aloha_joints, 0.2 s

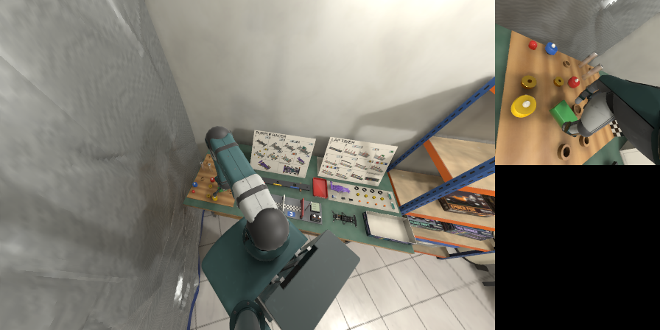R joints 13 79 103 -39 -8, 531 -97 59, -1 -8 -100, 99 -12 0, 30, tips 15 16 124, 15 78 125, 6 44 75. Torso joints 910. Base. Camera -4 125 1053, 45 -38 -81, -65 -76 0
[0.226, 1.373, 1.795, -0.675, -0.133, 0.31, 0.015, 0.016, 0.124, 0.015, 0.078, 0.125, 0.006, 0.044, 0.075, 0.910, 0.000, 0.000, 0.000]

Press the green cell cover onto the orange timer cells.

[0.223, 1.419, 1.750, -0.674, -0.135, 0.31, 0.015, 0.016, 0.125, 0.015, 0.078, 0.125, 0.006, 0.044, 0.074, 0.910, 0.000, 0.000, 0.000]
